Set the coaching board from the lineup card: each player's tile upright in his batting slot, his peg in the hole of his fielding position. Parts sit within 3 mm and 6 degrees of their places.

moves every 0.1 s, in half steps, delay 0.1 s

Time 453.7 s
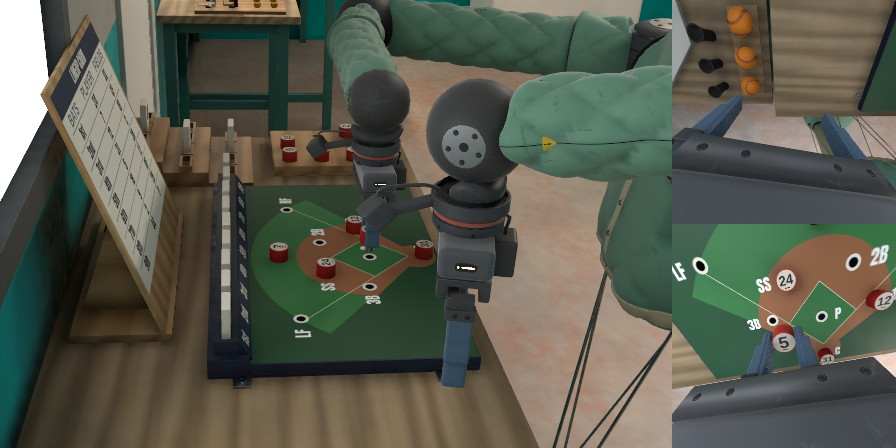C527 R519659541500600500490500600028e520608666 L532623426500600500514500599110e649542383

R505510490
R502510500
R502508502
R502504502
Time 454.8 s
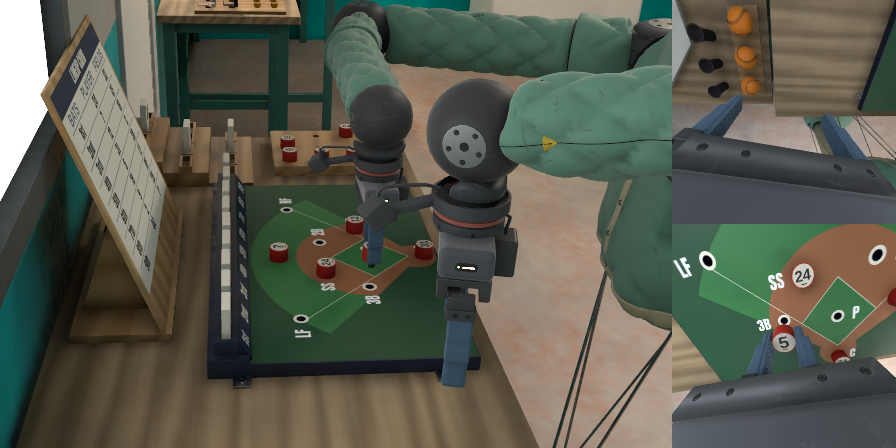C527 R520662539500600500490500600028e519610665 L532623426500600500514500599110e649542383

hold
hold
hold
R504512498
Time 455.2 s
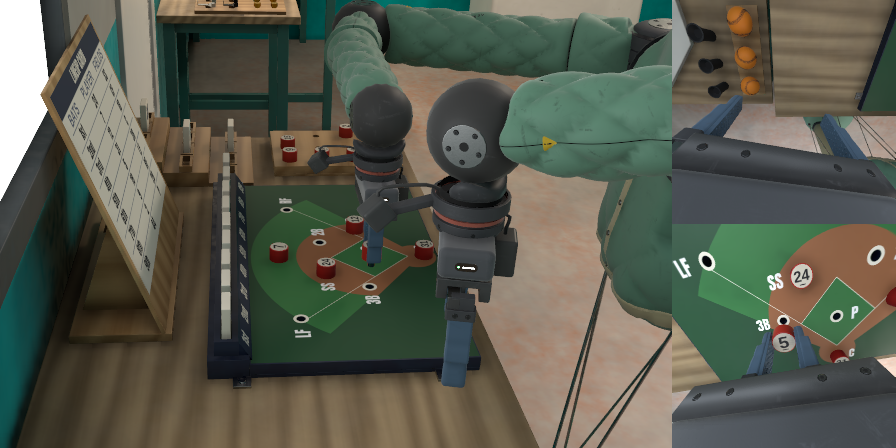C527 R520662539500600500490500600028e520610665 L532623426500600500514500599110e649542383

R504526498
R502532500
R502532502
R502532502
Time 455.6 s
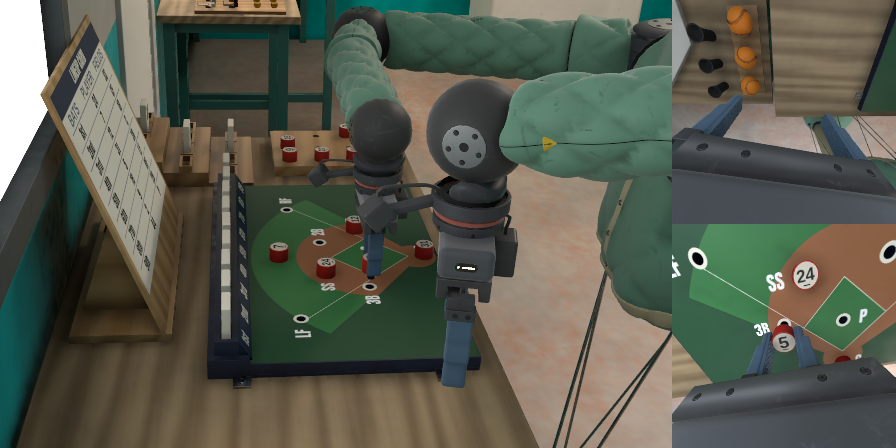C527 R520669538500600500490500600028e520614665 L532623426500600500514500599110e649542383

R502528500
R502520500
R502512500
hold
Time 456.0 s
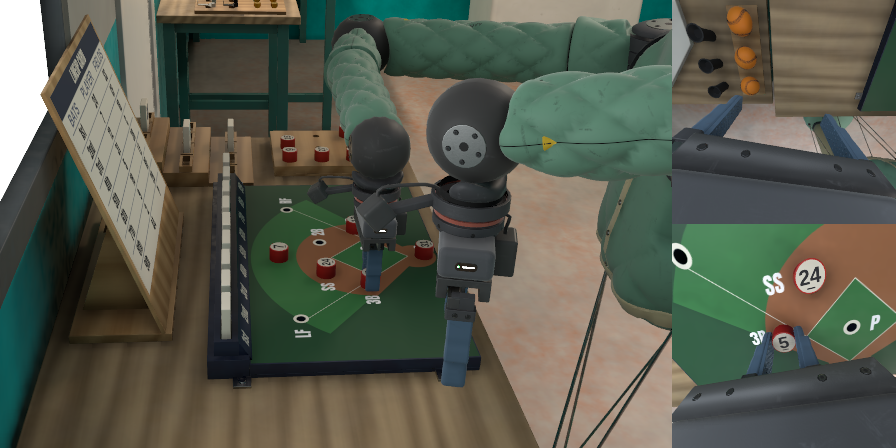C527 R520674538500600500490500600028e520617665 L532623426500600500514500599110e649542383

hold
hold
R504496500500500500518
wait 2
R502496502
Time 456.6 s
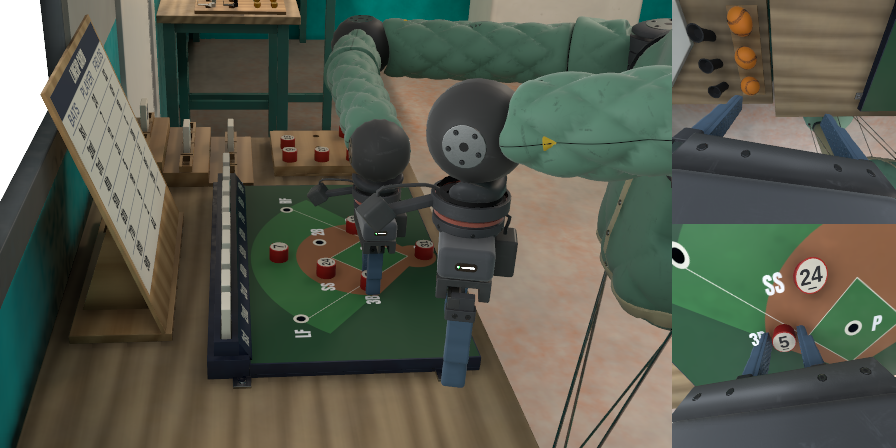C527 R520674538500600500490500600046e520617664 L532623426500600500514500599110e649542383

hold
R502496502
R502486502
R502470502
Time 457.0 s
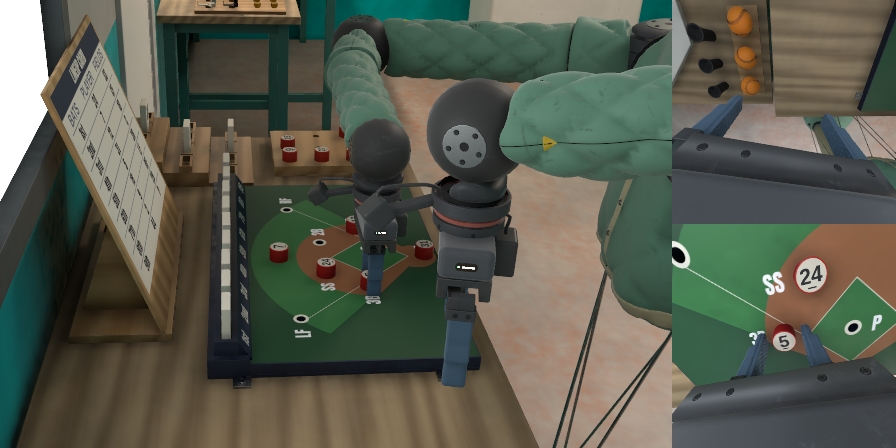C527 R520673538500600500490500600046e520617664 L532623426500600500514500599110e649542383

R503460512
R506458531
R508462557
R510472585
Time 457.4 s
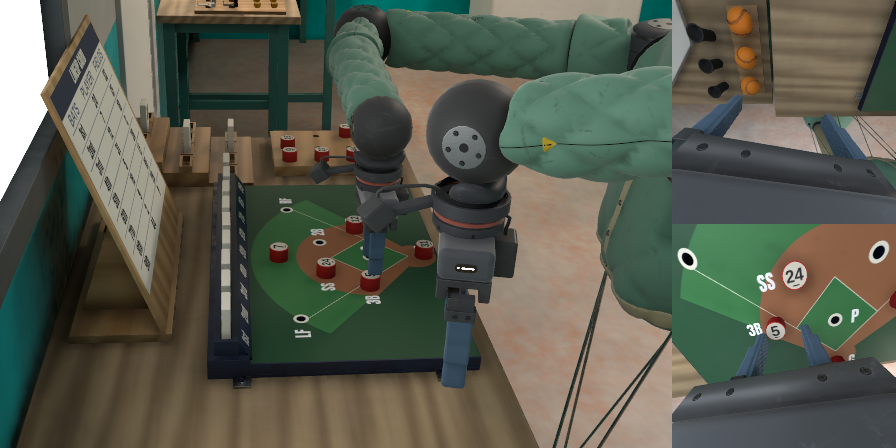C527 R521665545500600500490500600046e522612671 L532623426500600500514500599110e649542383

R511484601e541490591
R512492607e549490596
R512496607
R512498607
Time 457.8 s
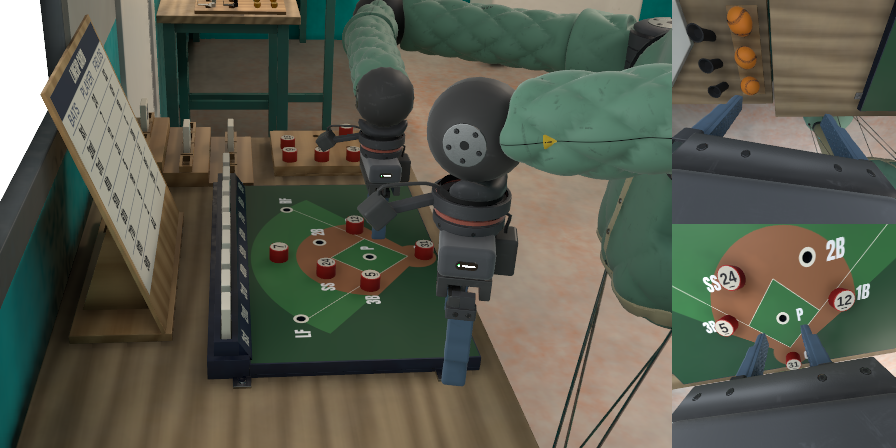C527 R523663568500600500490500600046e533610694 L533623426500600500514500599110e649542383

R512494607
R512496607
R512498607
R512496607e582498582
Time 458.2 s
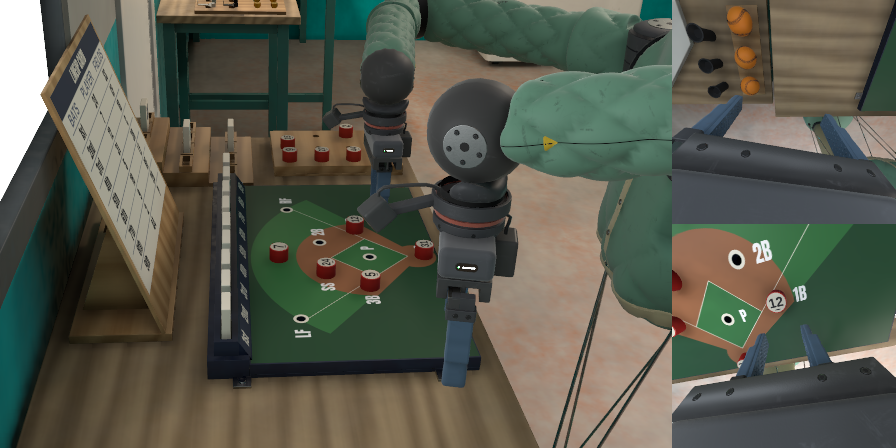C527 R525663591500600500490500600046e551611715 L532623426500600500514500599110e649542382

R512496609e588492581
R512496609500498500500e596494581
R512498605e597500573
R510494605
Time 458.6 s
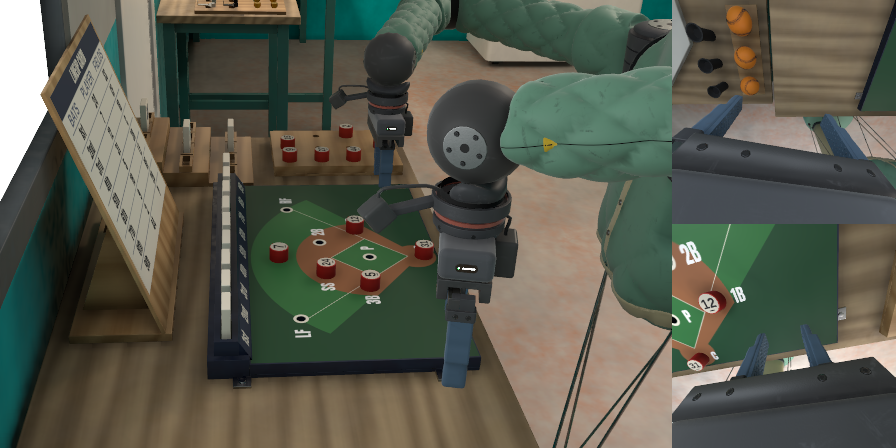C527 R528662616500600499489501599046e573609734 L532623426500600500514500599110e649542382

R510498605
R512498607
R512498605e601492548
R512498609 Le486498497
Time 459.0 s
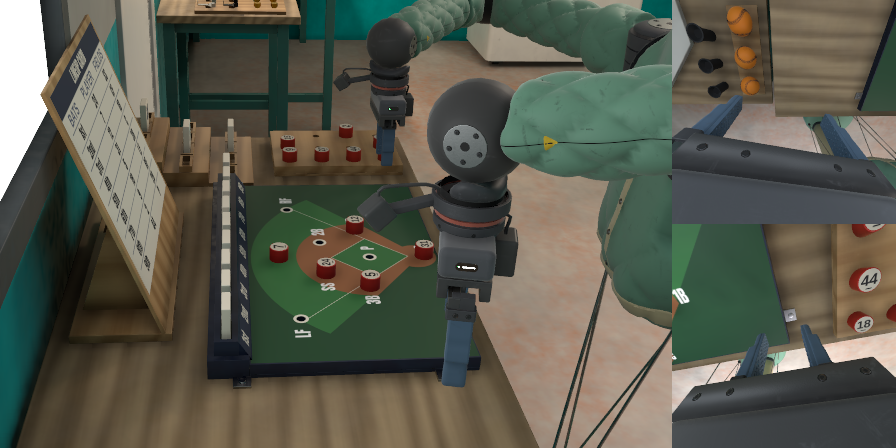C527 R530662639500600499489501599046e597609746 L532623426500600500514500599110e649543382

R511498601
R510502589
R509506575
R508508559
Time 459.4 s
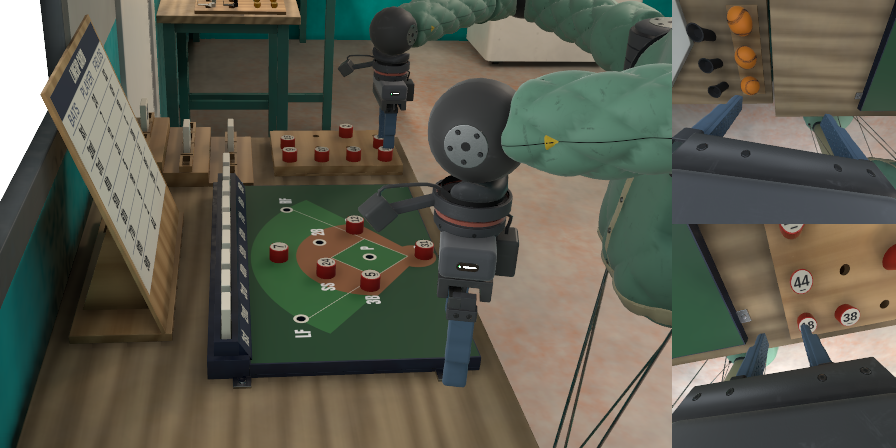C527 R532663659500600499489501599046e617608752 L533623426500600500514500599110e648542382

R505510538
R503512518
R502508506
hold
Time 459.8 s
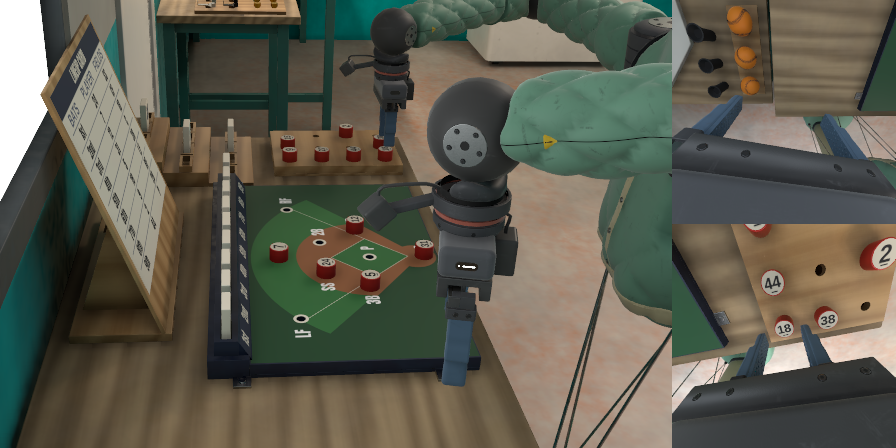C527 R532666664500600500489500599046e621609753 L532623426500600500514500599110e648542382

hold
R502498500
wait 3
R502498498
hold
hold
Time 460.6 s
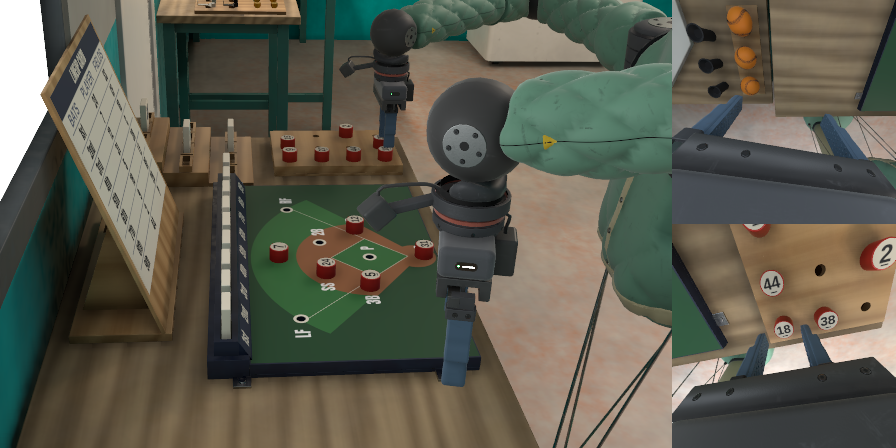C527 R532666664500600500489500599046e621609753 L532623426500600500514500599110e648542382

hold
R502512502
R502528502
R502532502
